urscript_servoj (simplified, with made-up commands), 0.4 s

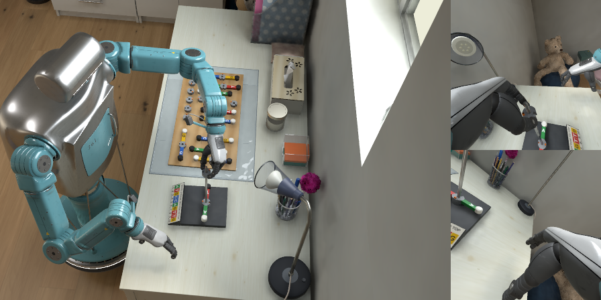R joints 29 27 -8 128 23 -103 22, 492 -263 118, 0 0 -100, 100 0 0, 96, tips 15 -12 123, 21 106 124, 4 106 125. L joints 95 25 -72 85 90 -62 29, 565 -9 255, -26 -34 -90, -80 59 0, 13, tips 15 -27 124, 15 -66 125, 7 -45 63. Torso joints 237. Base. Camera 877 -816 1630, -17 54 -82, 94 34 3
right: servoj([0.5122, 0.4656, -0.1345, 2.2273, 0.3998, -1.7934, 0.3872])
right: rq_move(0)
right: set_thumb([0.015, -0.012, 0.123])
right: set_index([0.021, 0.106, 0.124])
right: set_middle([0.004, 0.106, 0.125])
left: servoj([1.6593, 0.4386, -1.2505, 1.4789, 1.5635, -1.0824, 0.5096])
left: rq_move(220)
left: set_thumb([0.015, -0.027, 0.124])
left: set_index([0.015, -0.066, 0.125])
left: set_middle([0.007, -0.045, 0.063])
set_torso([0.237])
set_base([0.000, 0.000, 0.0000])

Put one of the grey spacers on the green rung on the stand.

left: servoj([1.5163, 0.4540, -1.3254, 1.4867, 1.4790, -0.9343, 0.4672])
left: rq_move(255)
left: set_thumb([0.016, -0.045, 0.119])
left: set_index([0.017, -0.049, 0.120])
set_base([0.000, 0.000, 0.0001])
